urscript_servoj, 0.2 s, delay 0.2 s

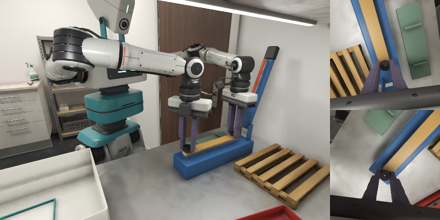R joints 103 17 -107 79 -75 80 -40, 517 -71 105, 0 0 -100, 99 15 0, 26. L joints 102 12 -115 51 -67 81 -87, 608 134 105, 0 0 -100, -85 53 0, 26. Torso joints 374. Base. Camera 759 -511 398, -58 75 -31, 79 61 -1
servoj([1.7984, 0.2965, -1.8662, 1.3782, -1.3141, 1.3951, -0.6924]) # right
rq_move(203) # right
servoj([1.7781, 0.2061, -2.0006, 0.8844, -1.1652, 1.4118, -1.5236]) # left
rq_move(204) # left
set_torso([0.374])
set_base([0.000, 0.000, 0.0000])

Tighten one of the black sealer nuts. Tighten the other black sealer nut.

servoj([1.8299, 0.2843, -1.9174, 1.3749, -1.2706, 1.3640, 0.1703]) # right
rq_move(183) # right
servoj([1.7498, 0.2174, -1.9324, 0.8845, -1.2289, 1.4388, -2.3798]) # left
rq_move(174) # left
set_base([0.000, 0.000, -0.0001])
